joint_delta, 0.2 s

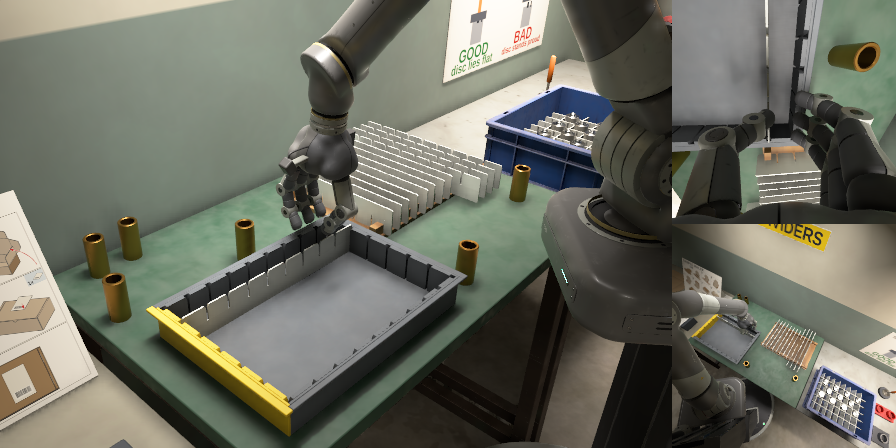R joints -19 26 -40 120 14 41 -10, 523 -142 943, 9 -7 -99, 78 -61 12, 23, tips 0 -25 176, 30 22 178, 0 22 178, -30 22 178. Torso joints 768. Base. Camera 433 822 1501, 5 -86 -51, -100 -7 2

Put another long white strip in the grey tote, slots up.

R514463488498456531458501t500499500i500500500m500500500r500500500 B500500500
